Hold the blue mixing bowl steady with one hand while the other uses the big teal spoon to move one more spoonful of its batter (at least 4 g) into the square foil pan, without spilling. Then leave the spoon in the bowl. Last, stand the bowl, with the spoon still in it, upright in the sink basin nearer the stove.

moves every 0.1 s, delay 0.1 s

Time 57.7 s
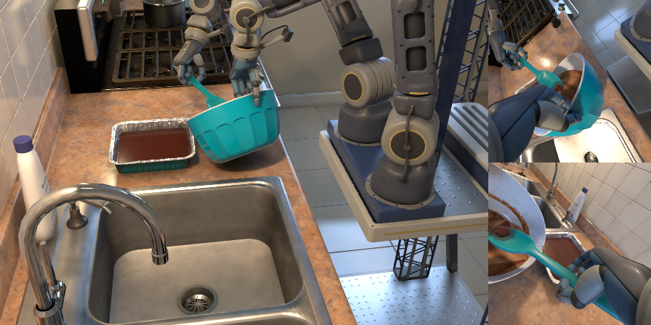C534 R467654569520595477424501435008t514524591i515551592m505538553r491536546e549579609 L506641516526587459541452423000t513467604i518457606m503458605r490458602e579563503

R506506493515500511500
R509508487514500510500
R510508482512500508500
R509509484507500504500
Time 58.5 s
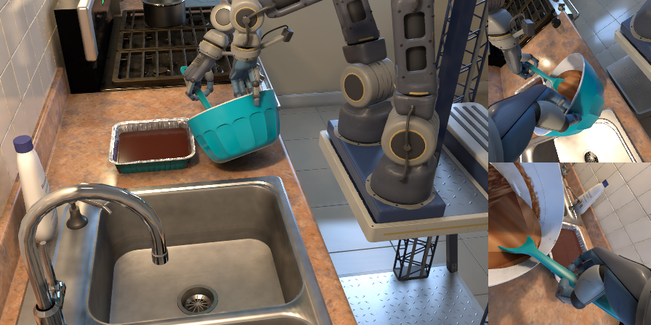C534 R471662561503600502424504436008t514524591i515551592m505538553r491536546e554571596 L506641516526587459541452423000t513467604i518457606m503458605r490458602e579563503

R507505482484500490500
R509503479484500489500
R509503480484500489500
R505500490485500491500
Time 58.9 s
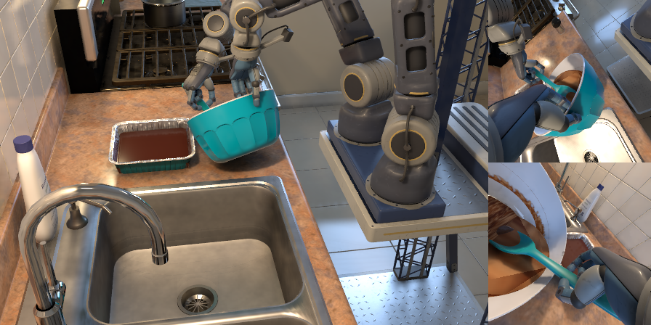C534 R474665553519596479424501435008t514524591i515551592m505538553r491536546e548578606 L506641516526587459541452423000t513467604i518457606m503458605r490458602e579563503

R499495502488500493500
R492488518493500495500
R487484530497500497500
R485485535t503512494
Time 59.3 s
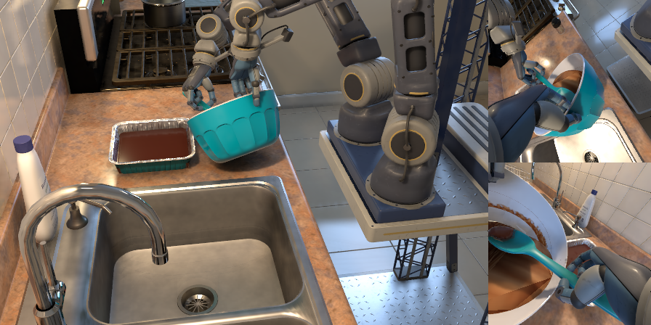C534 R473663553530588463424499435008t514524591i515551592m505538553r491536546e545584613 L506641516526587459541452423000t513467604i518457606m503458605r490458602e579563503

R486488532500500501500
R492493520
hold
hold
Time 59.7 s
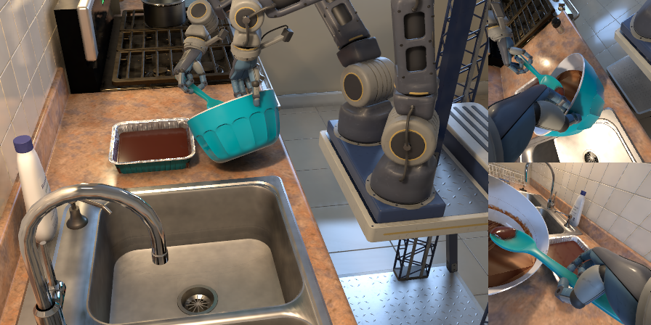C534 R467659566530588463424499435008t516524590i515551592m505538553r491536546e544587616 L506641516526587459541452423000t513467604i518457606m503458605r490458602e579563503

hold
hold
Rt500512495
hold
